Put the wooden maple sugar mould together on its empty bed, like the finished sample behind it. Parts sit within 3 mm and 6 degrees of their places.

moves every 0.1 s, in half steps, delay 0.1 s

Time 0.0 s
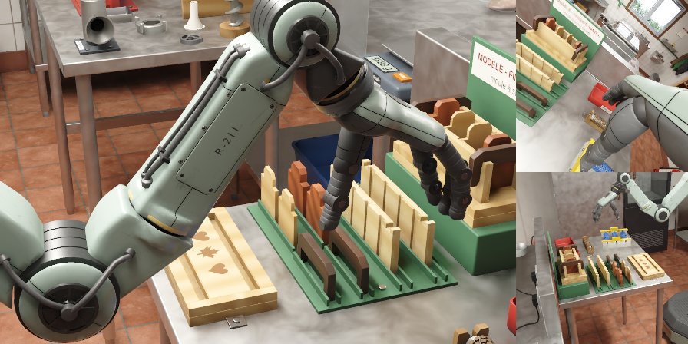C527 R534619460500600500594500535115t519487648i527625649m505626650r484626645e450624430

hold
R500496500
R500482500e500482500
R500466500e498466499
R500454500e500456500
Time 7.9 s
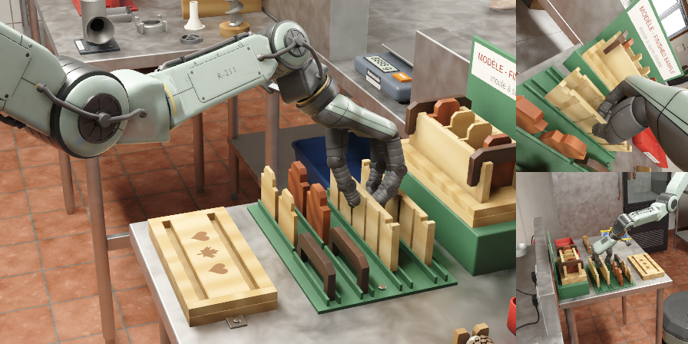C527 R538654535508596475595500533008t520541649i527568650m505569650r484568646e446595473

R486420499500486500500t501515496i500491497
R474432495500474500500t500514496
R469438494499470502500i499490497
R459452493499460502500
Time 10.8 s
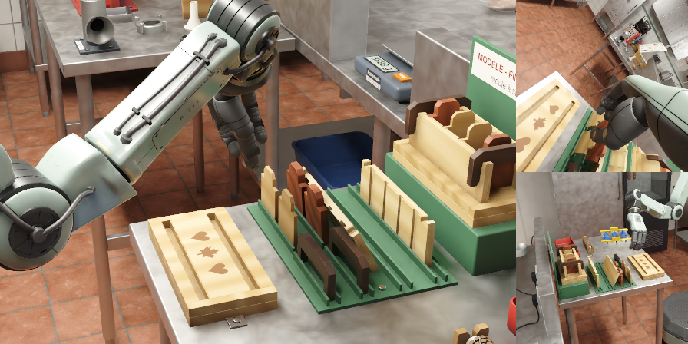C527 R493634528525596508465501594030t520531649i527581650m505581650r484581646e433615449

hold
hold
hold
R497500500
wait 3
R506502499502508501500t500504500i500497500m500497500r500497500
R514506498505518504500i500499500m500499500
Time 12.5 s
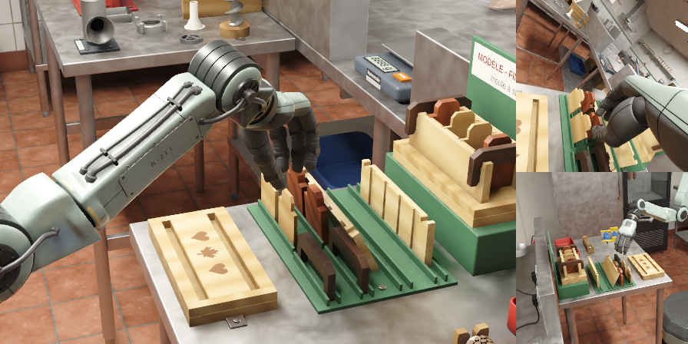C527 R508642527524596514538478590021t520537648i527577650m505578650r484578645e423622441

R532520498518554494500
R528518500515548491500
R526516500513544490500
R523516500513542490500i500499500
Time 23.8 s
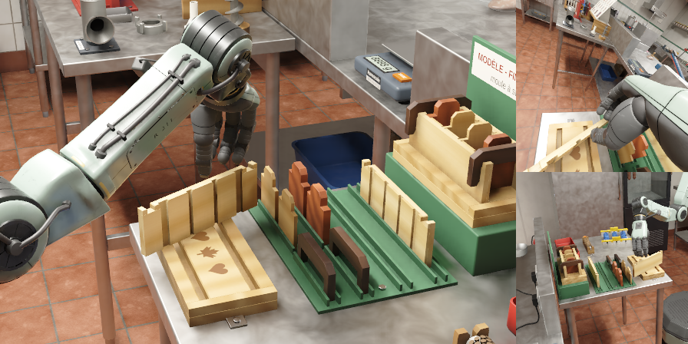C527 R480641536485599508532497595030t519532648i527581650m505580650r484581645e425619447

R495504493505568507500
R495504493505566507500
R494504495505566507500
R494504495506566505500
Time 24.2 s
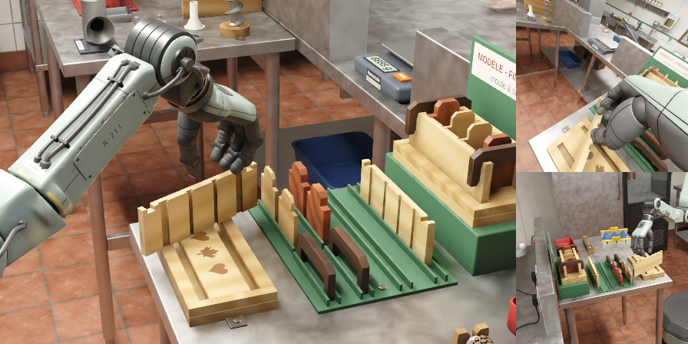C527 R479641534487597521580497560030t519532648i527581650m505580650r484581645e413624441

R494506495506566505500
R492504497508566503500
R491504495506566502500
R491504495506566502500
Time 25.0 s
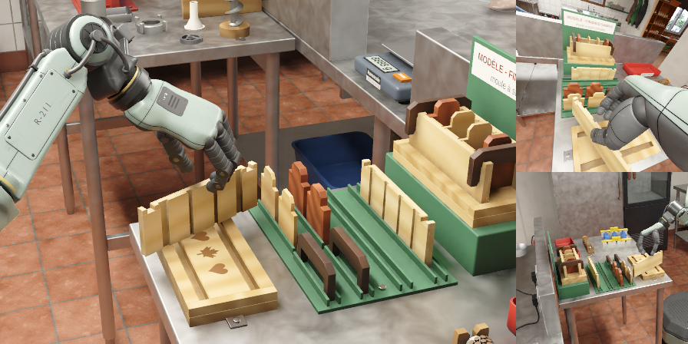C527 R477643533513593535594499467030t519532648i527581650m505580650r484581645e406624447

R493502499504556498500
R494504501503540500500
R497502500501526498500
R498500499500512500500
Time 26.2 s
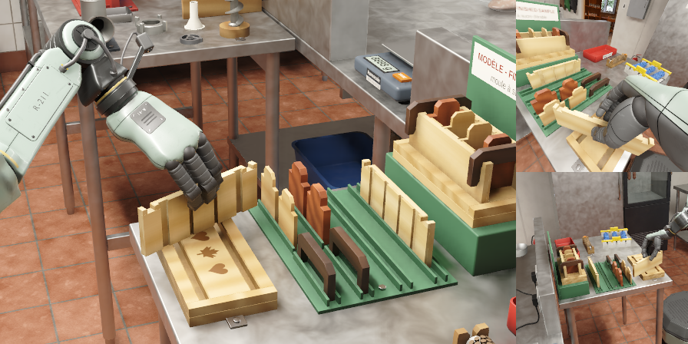C527 R476650532531591529568500427021t520535648i527575650m505576650r484577645e407620457

Rt500503500i500495500m500495500r500495500
R500502500t500503500i500495500m500495500r500495500
Rt500504500i500495500m500495500r500495500
R500500500t500504500i501495500m500495500r500495500
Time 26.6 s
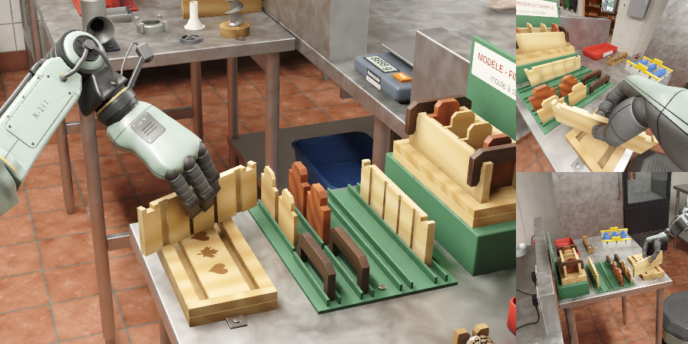C527 R476653532531591529568500427012t520539648i527570650m505570650r484570645e406621456

Rt500499500m500500499r500495500
Rt500505499i500497499m500499499r500495500
Rt501512496i499495497m500498498r500498499
R500498500t501518495i499493497m500496499r500498499
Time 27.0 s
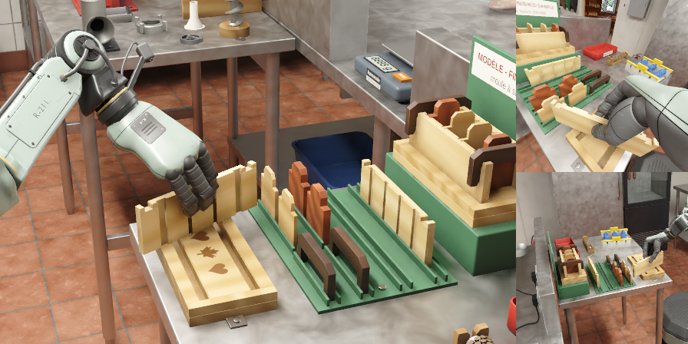C527 R476653532531591529568500427010t520538649i528566650m505567649r484565646e406621456

R500482497500498500500t501516495r500498499
R499466494500490500500i500490497m500496499
R499472479499466502500i500489496
R497484462499444502500
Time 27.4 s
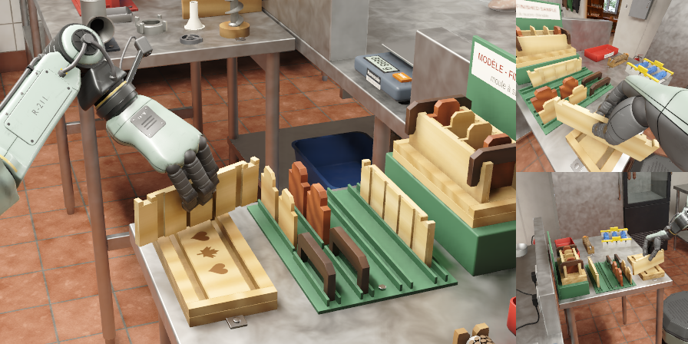C527 R476649532530591530571500429007t520541648i527568650m505567650r484565646e406621455

R496494453497434500500t500514496
R494500452498430499500
R495502458498432499500
R496502463498438499500
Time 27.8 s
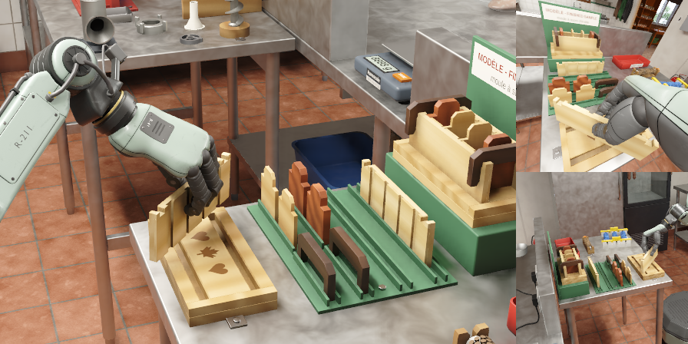C527 R474648523512592538595500470007t520541648i527567650m505566650r484565646e401627435

R496504466498442499500
R496504466500446497500
R496502466500448497500
R497502475500458497500
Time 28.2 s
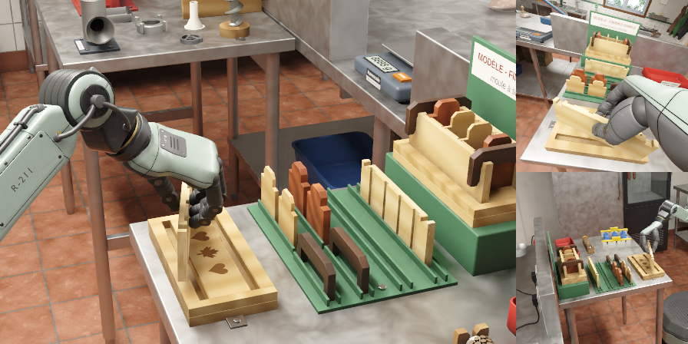C527 R473648515495592539599498515007t520541649i527567650m505566650r484565646e396629422

R500500484498472499500
R499500492500486500500
hold
hold
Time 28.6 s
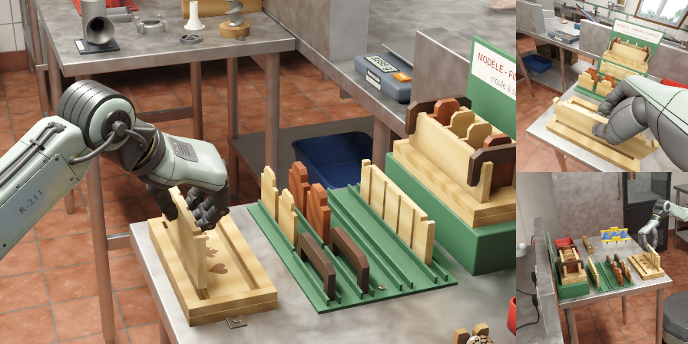C527 R472649511488592536593497538007t520541649i527567650m505566650r484565646e394629419

R502506501500498497500
R503512502
R502516501500500497500
R500514500
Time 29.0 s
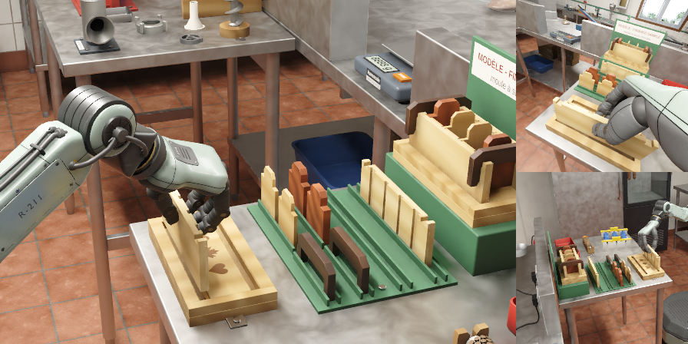C527 R472650511488593536592496539007t520541649i527567650m505566650r484565646e394629419

R498514499
R500512500t499514495m501496498
R499508504
R497502508
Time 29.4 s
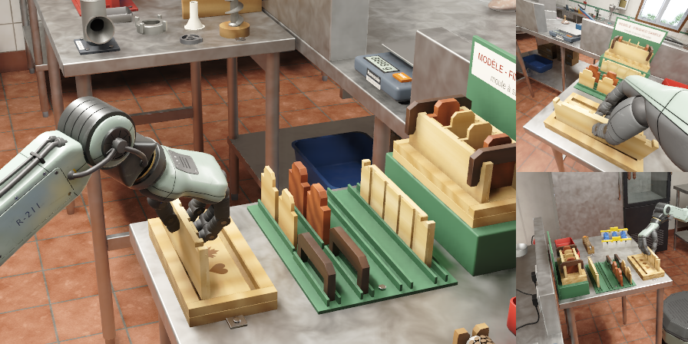C527 R472654512489593536592495539007t520541648i527567650m505566650r484565646e393629418

R497498508
R498500506
R499504502502500501500
R501508498506500502500
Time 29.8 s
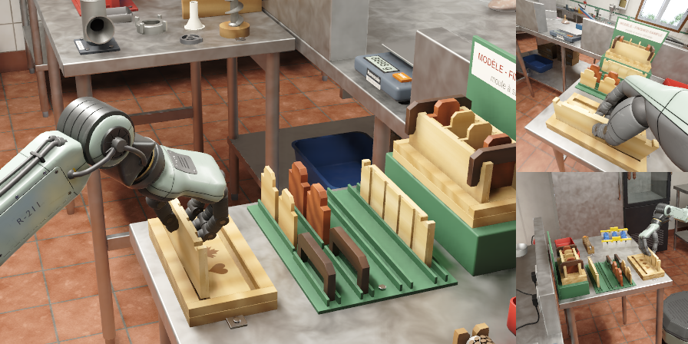C527 R472654513489593536592495539007t520540648i527567650m506566649r484565646e393629418

R501512496506500502500
R501514496504500501500
hold
R501500498502500501500
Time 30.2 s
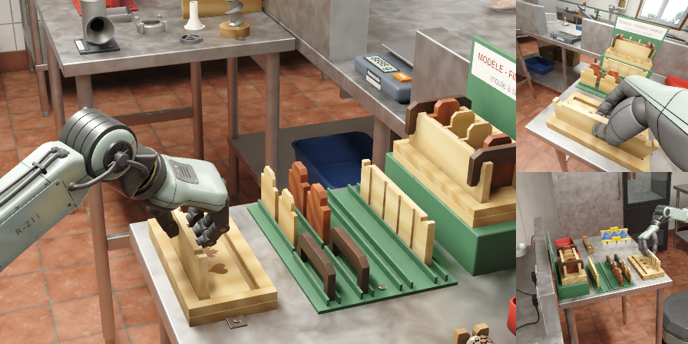C527 R472656512488591539592495539007t520540648i527567650m506566649r484564646e392629417

hold
R500500500
Rt499511497i499493498m500497499
Rt500504499i500498499m500499499r500499500
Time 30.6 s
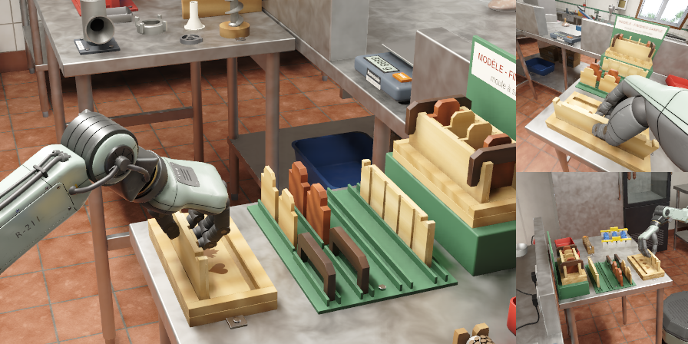C527 R472656512488591540592495539007t520540648i527567650m506566649r484565646e392629417

Rt500499500i500501500m500501500r500501500
hold
Rt500499500i500501500m500501500r500501500
Rm500501500r500502500
Rt500497500i500503500m500503500r500503500
Rt500493500i500508500m500509500r500509500
Rt500491500i500511500m500512500r500513500
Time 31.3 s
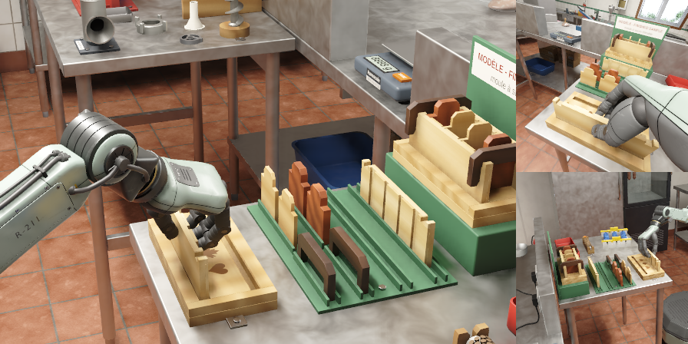C527 R472656512488591540592495539012t520538648i527569650m506568649r484567646e392629417

Rt499494500r500512500
Rt499498500
Rt500501500
R500498500
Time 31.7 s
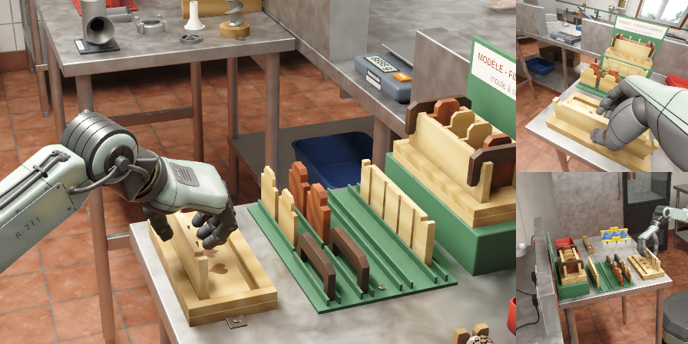C527 R472656512488591540592495539031t519530648i527580650m506580649r484580646e392629417

R500484500t500501500
R502464501
R512448504498500499500
R530442511
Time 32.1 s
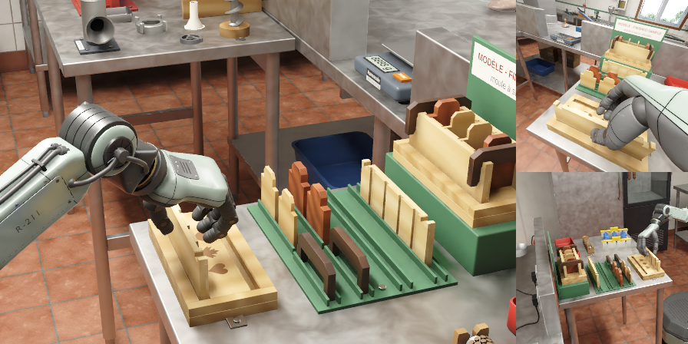C527 R472652512488591540592495538030t520531648i527580650m506580650r484581646e393629418

R561464523494502498500
R591492534491504495500
R609506540491504495500
R616508541492504494500
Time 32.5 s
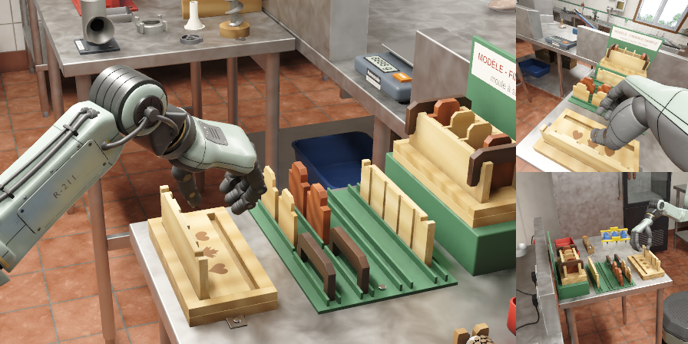C527 R485645517490593537593495537030t520531648i527580650m506580649r484581646e404628428

R617508539491504493500
R614508539491504493500
R614506539492504491500
R611508540492504491500
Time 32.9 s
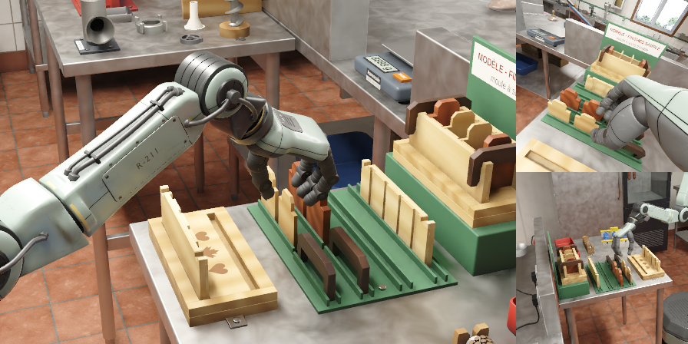C527 R511647526495595530593494535030t520531648i527580650m506580649r484581646e423621442

R604508536492504491500
R596506533492504491500
R589506529493504492500
R582506529495504493500
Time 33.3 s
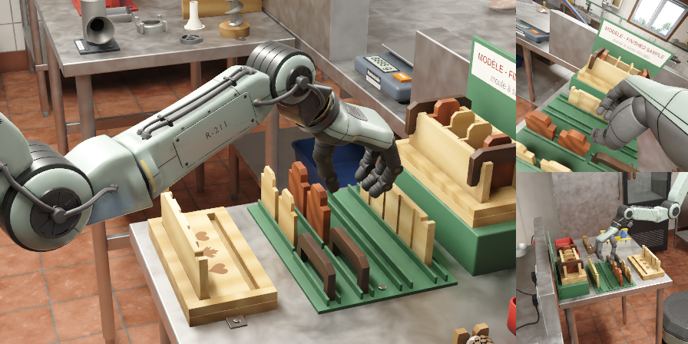C527 R534648534500597524594492534030t520531648i527580650m506580649r484581646e440610454

R568506523495504493500
R546504516497502495500
R524504509
R508502503
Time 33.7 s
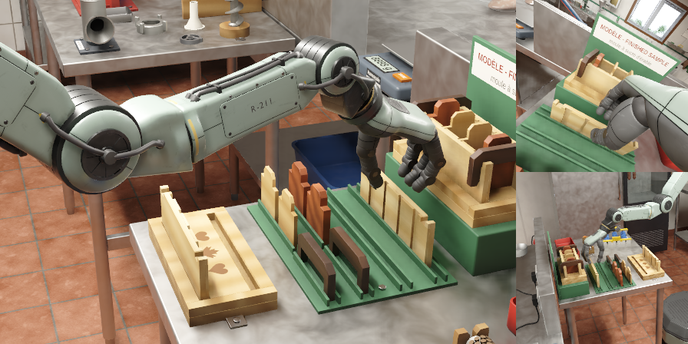C527 R549649539503598520594491532030t520531648i527580650m506580650r484581646e452598462

hold
hold
hold
hold
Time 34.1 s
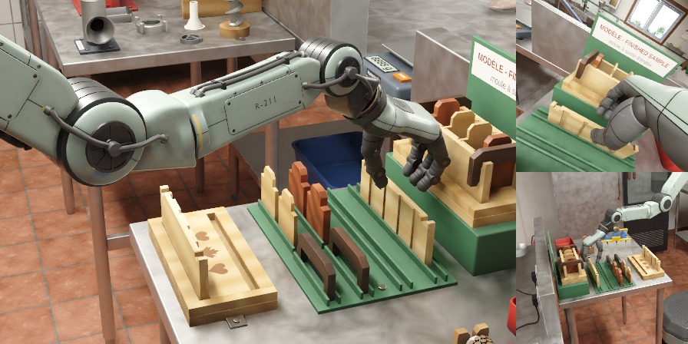C527 R550649539504598520594490532030t520531648i527580650m506580649r484581646e452597462

R500510500t500501500i500498500m500499500r500498500
R500520500t500504500i500494500m500496500r500494500
R500532500
R500536500t500504500i500494499m500496500r500494500
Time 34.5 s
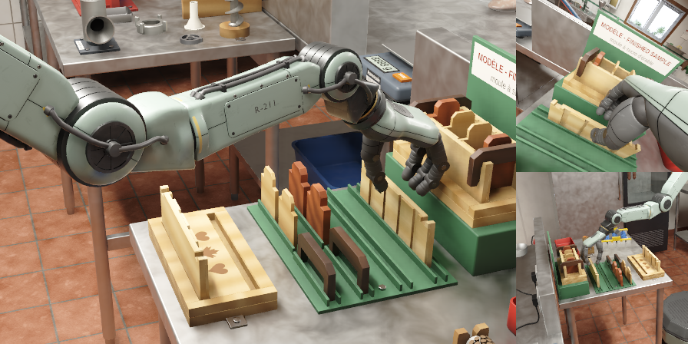C527 R550652539504598520594490532027t520532648i527578650m506579650r484579646e452597462

R500532500t500504500i500494499m500496500r500494500
R500520500i500495500m500496500r500494500
Rt500504500i500496500m500496500r500494500
Rt500504500i500496500m500496500r500494500
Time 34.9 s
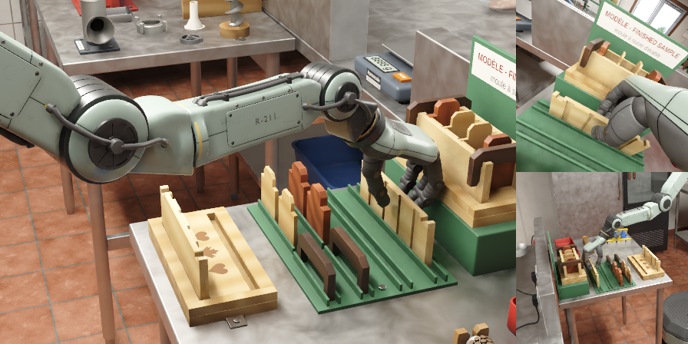C527 R551659539504598520594490532016t520537649i527571650m506574650r484571646e453597463

Rt500504500i500495500m500496500r500494500
Rt500499500m500496500r500499499
R500502500i500501500m500496500
Rm500496500
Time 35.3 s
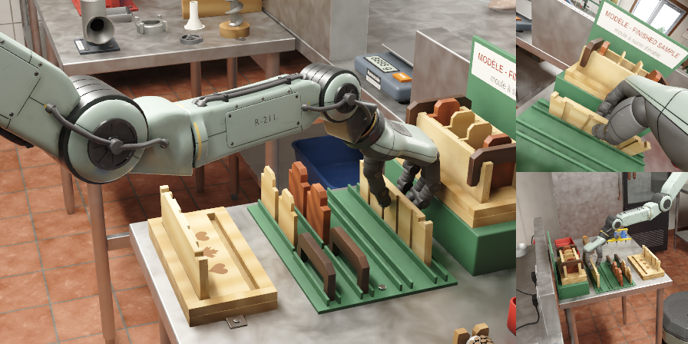C527 R551658539504598520594489532010t520539649i528567650m506569650r483566646e453597463

Rm500495500
R500496500t500504499i500497499m500500499
R500482500t500511498i499494499m500499499
R500464500t501516496i499491498m500498498r500499500
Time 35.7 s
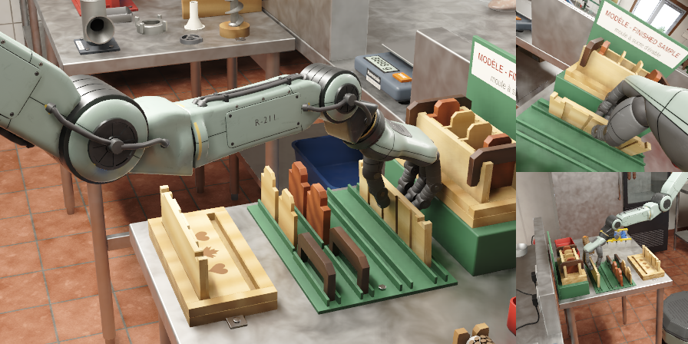C527 R551658539504598520594490532011t520537649i528568650m506566650r484567645e453597463

R498436499t501516495i499491497m500496498
R492416497t501516495i500490496m500494497r501498499
R476414491498500499500i500489496m500494498r501498499
R460424486
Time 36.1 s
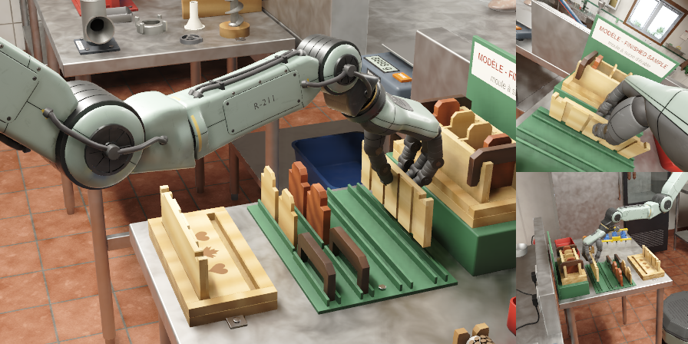C527 R550646539504598520594489532007t520541648i527567650m505567650r484567645e452598462

R445440482497498500500r500499500
R427462476497496500500
R412482469
R399494463497496500500
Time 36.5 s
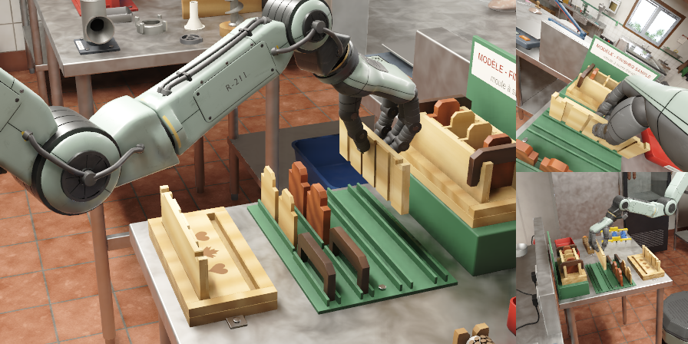C527 R538633535505598519594489533007t520540649i527566650m505566650r484566645e444606458

R387500459
R380504459497496500500
R380506459494494501500
R386516461
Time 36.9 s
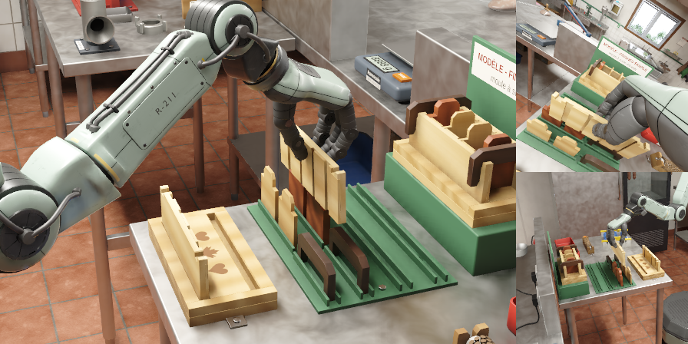C527 R514632526506598518593488535007t520540649i527566650m505566650r484566645e427618449

R392528463497496500500
R418548471
R452566483
R478562493498498503500
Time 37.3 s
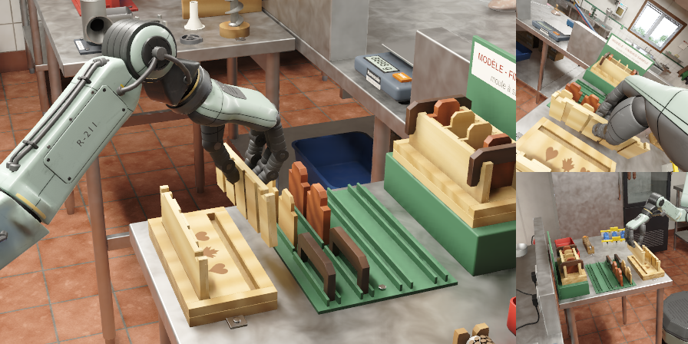C527 R490640518507598516592488538007t520540649i527566650m505566650r484566645e408626435

R494544498
R500522500
hold
hold
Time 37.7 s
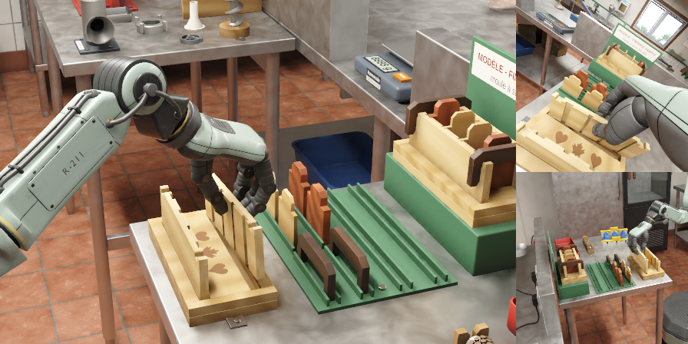C527 R489649517505599515591489539007t520540649i527566650m505566650r484566645e406627433

hold
R502500501502502501500
R503502502500506503500
R504502501499506504500
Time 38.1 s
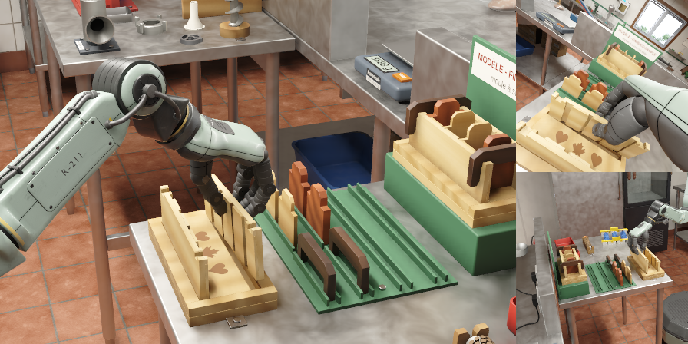C527 R489649517505599516592489538007t520540649i527566650m505566650r484566645e406627433

R502502501502504504500
R502506501
R500512500
R500514500
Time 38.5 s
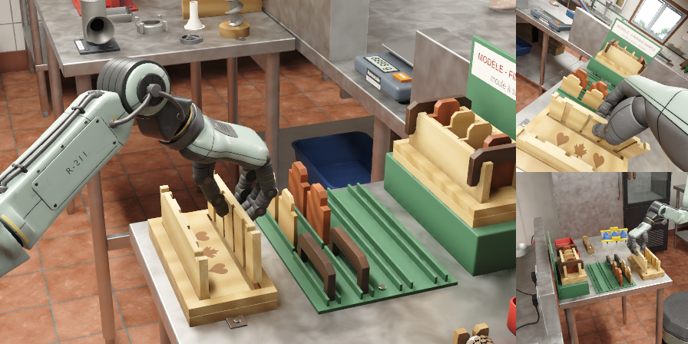C527 R489650518503599516593492535007t520540649i527566650m505566650r484566645e407627434

R500512500
R498506503
R497502508
R498500509
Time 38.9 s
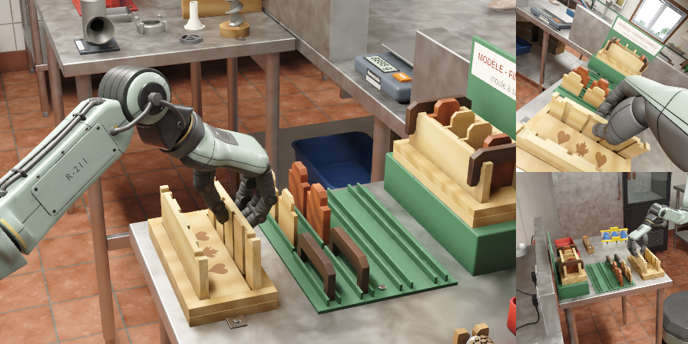C527 R489653518503599516593492535007t520540649i527566650m505566650r484566645e406627433

R498500506
R499504502502500501500
R500508497506500502500
R501510496506500502500
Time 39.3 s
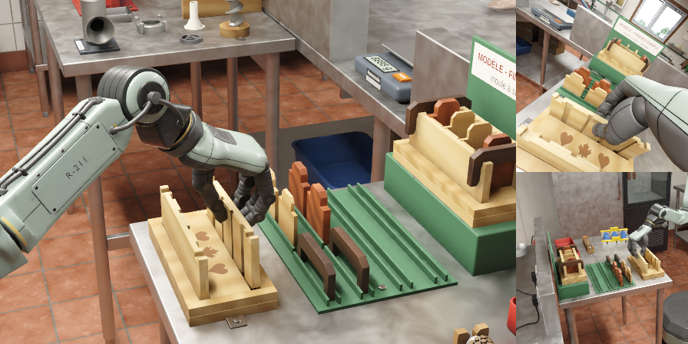C527 R489653519502599516593492535007t520540649i527566650m505566650r484566645e407627433

R502510494504500501500
R501508496t501515496i499489496
hold
hold
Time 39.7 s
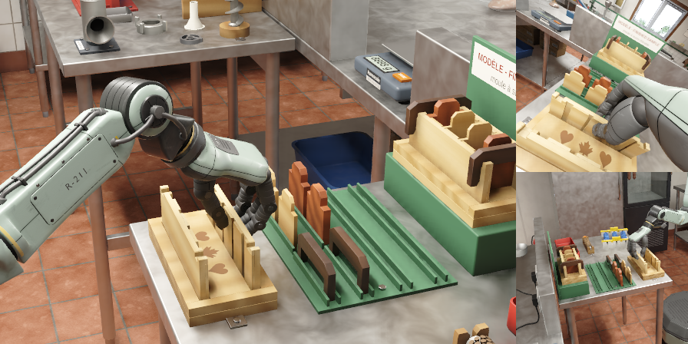C527 R489655518502598520593491535007t520540649i527566650m505566650r484566645e406627432

Rt501508498i500495498m500497499
Rt500500499i501500500m500500501r500501500
Rt500499500i500501500m500501500
Rr500501500
Rt500499500i500501500m500501499r500502500
Ri500501500m500502500
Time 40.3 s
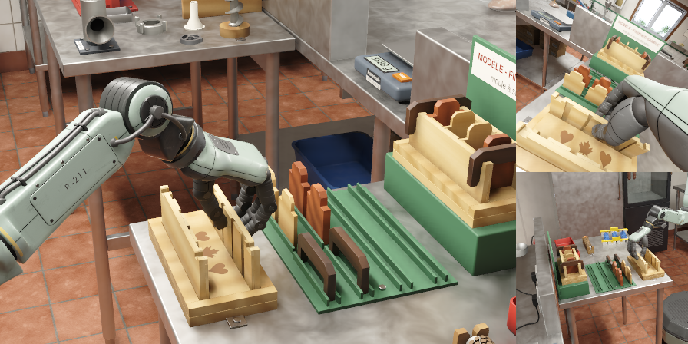C527 R489655518502598520593491535011t520538649i527568650m505567650r484568645e405627432

Rt500496500i500505500m500505500r500505500
Rt500493500i500510500m500510500r500510500
Rt500495500
Rt500499500i500505500
Rt500502500
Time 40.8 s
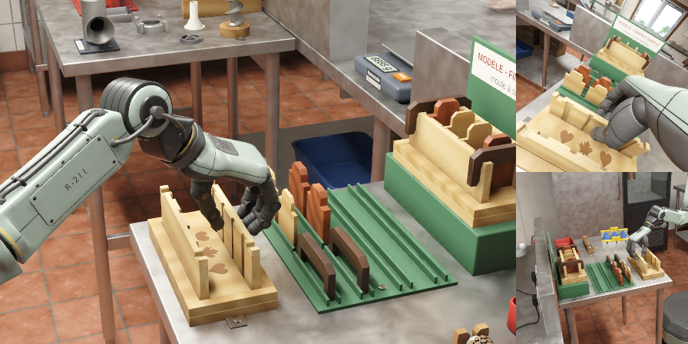C527 R489655518502598520593492535025t520532649i527577650m505576650r484577645e405627432

hold
R500492500
R500476500
R506458505497500500500
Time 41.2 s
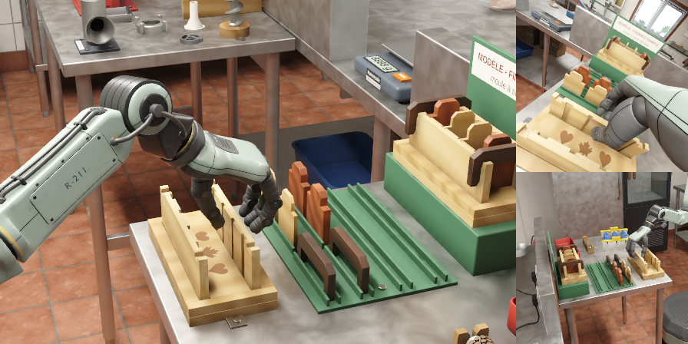C527 R489654518502598520593492535024t520534649i527578650m505578650r484578645e406627432

R513442513491500498500
R526452525478502495500
R545484540465504493500
R554504551458504492500
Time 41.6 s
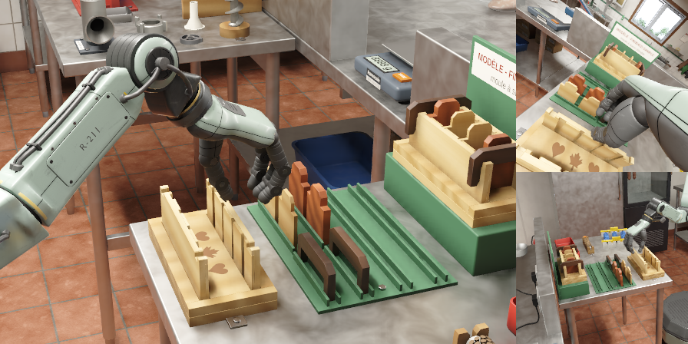C527 R493644522504600508594493535024t520534649i527578650m505578650r484578645e412625440

R553510549459504493500
R546510544463502491500
R541508538468502492500
R532506528474504495500
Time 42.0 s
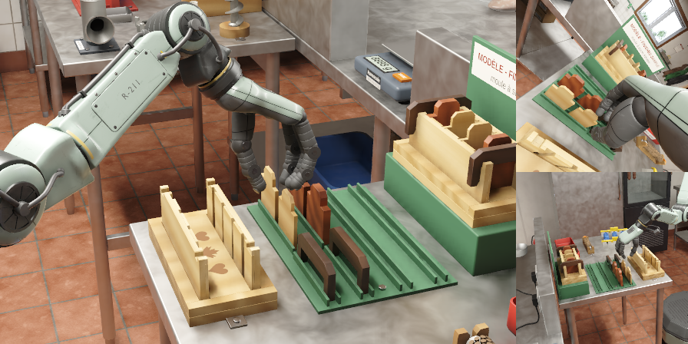C527 R505646531509597478594499534024t520534649i527578650m505578650r484578645e423615460

R521506519482502496500
R511504509492500497500
hold
hold
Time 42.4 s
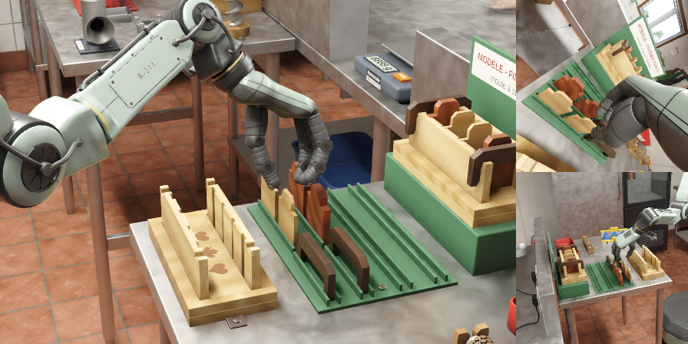C527 R509647534511594467595500532024t520534649i527578650m505578650r484578645e428608469

hold
R500510500t500503500i500496500m500497500r500498500
R502522501t500506500i500493500m500494500r500496500
R502532501r500496500
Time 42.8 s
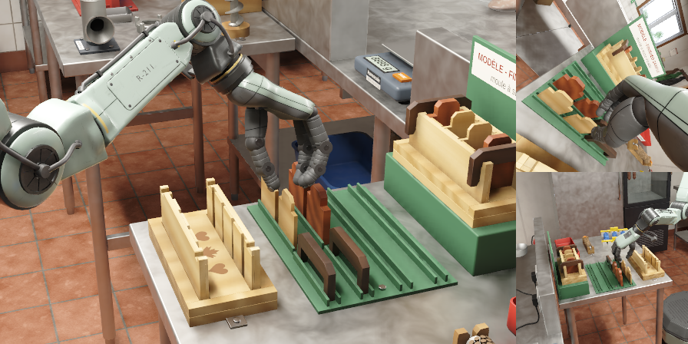C527 R509649534511594467595500532021t520536649i527576650m505576650r484577645e427609469

R500534500t500505500i500493500m500494500r500496500
R498528499t500505500i500493500m500494500r500496500
R500518500t500505500i500493500m500494500r500496500
R500508500t500505500i500493500m500494500r500495500
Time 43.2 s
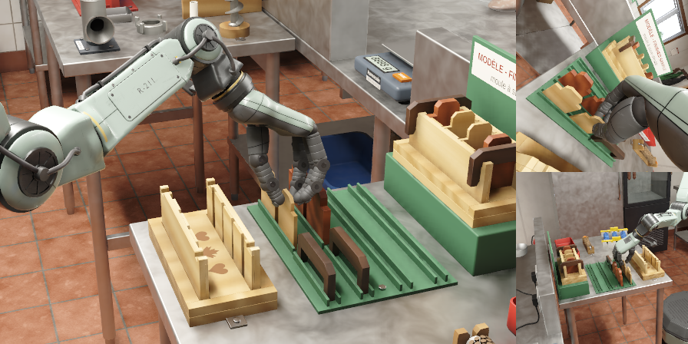C527 R509655534511594467595500532005t520543649i527566651m505568650r484571645e427609468

Rt499500500i500497499m500494500r500495500
Rt500506498i500495498m500499499r500493500
Rt501513496i500493497m501499498r500492500
R500502500t502518494i499491497m501499498r500493500
